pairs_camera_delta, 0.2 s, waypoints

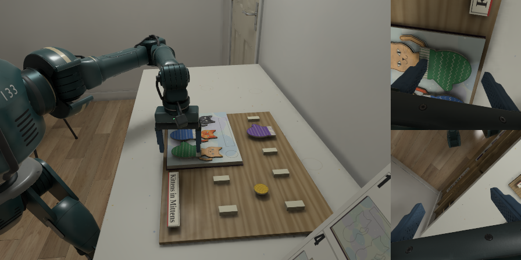R -326 25 273, 3 85 53, 51 -46 72, 110. L -43 49 775, 4 85 53, -100 1 5, 91. Base. Camera 1290, -3 -85 -53

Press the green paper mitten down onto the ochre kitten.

R: position x=+1 y=+0 z=+0 | L: position x=+0 y=+0 z=+0 rotation rx=+0.1 ry=-0.2 rz=+0.4 grip=+1 | base forward=+0 left=+0 turn_left=+0.0
